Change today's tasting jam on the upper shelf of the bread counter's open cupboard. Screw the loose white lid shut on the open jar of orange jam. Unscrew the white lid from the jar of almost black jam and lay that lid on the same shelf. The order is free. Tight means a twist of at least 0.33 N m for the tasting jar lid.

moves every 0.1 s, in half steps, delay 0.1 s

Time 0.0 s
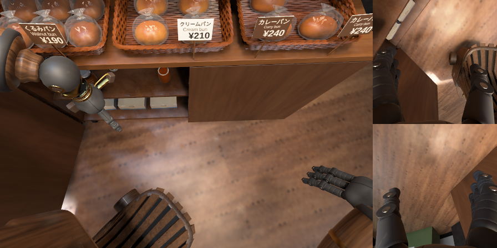C574 R600643240500600500433500574126t500425645i523574647m500574647r477574647e540613185 L435657305500600500567500426126t500576645i523426647m500426647r477426647e362552302

hold
R500502500 L500504500e500504500
R500512500e500514500 L500512500e500514500
R500526500e500526500 L500524500e500526500
R500538500e500536500 L500538500e495548489
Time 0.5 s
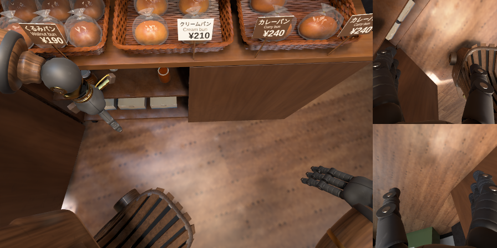C574 R600646240500600500433500574126t500425645i523574647m500574647r477574647e540614185 L434659305500600500567500426126t500576645i523426647m500426647r477426647e362554302

R500548500e498542499 L500548500e485578469
R500548500e498542499 L502550499e483586463
R498542499e498542499 L502544499e494560485
R499542498e499542498 L500542500e499546496
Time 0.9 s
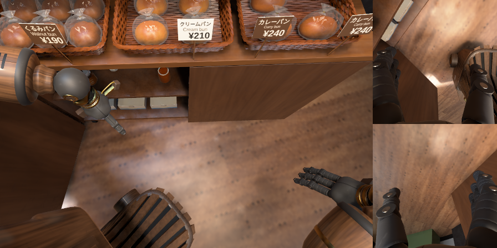C574 R600656240500600500433500574126t500425645i523574647m500574647r477574647e540623185 L435670305500600500568500426126t500576645i523426647m500426647r477426647e360569297

R500542500e500540500 L500540500e499542498
R500538500e500540500 L500536500e502532506
R500536500e500540500 L499536498e502532506
R500536500e500540500 L499538498e501536504
